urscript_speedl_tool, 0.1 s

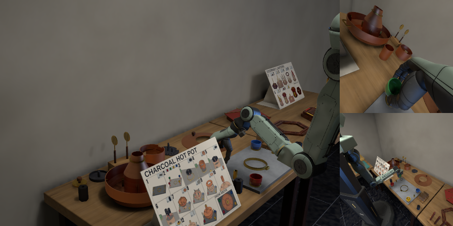R 239 783 1576, -1 100 0, -93 -1 36, 47, tips 20 21 149, 31 88 150, 8 87 150, -14 49 70. Base. Camera 872, 1 34 94, 100 -2 0

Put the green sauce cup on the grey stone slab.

speedl(in_tool([-0.059, -0.005, 0.064, 0.09, 0.00, 0.25]), a=5)
rq_move(183)
set_thumb([0.000, 0.000, 0.000])
set_index([0.000, 0.000, 0.000])
set_middle([0.000, 0.000, 0.000])
set_ring([0.000, 0.000, 0.000])
set_base([0.000, 0.000, 0.00])
